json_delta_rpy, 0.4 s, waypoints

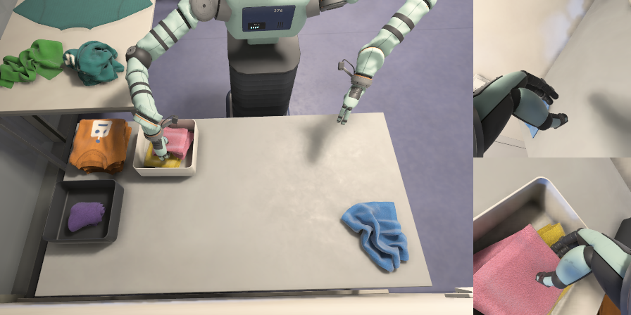R 536 -401 822, -45 1 -89, 89 -3 -45, 30, tips 12 17 104, 18 60 105, 3 60 105. L 506 232 943, 19 -8 -98, -89 41 -21, 28, tips 12 -19 104, 18 -60 105, 3 -60 105. Base. Camera 1045 -122 1797, -42 -1 -91, 3 100 -3

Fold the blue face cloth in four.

{"right": {"position": {"x": 2.5, "y": -0.5, "z": 0.6}, "rotation": {"roll": 0.1, "pitch": -1.8, "yaw": 0.0}, "grip": 0.52, "thumb": {"thumb_x": -0.2, "thumb_y": -4.2, "thumb_z": 0.0}, "index": {"index_x": 0.0, "index_y": 5.1, "index_z": 0.1}, "middle": {"middle_x": 0.0, "middle_y": 5.5, "middle_z": 0.1}}, "left": {"position": {"x": 0.1, "y": 0.0, "z": -0.1}, "grip": 0.35, "thumb": {"thumb_x": 0.1, "thumb_y": 0.2, "thumb_z": 0.0}, "index": {"index_x": 0.0, "index_y": -0.1, "index_z": 0.0}, "middle": {"middle_x": 0.0, "middle_y": -0.1, "middle_z": 0.0}}, "base": {"forward": 0.2, "left": 0.0, "turn_left": 0.0}}
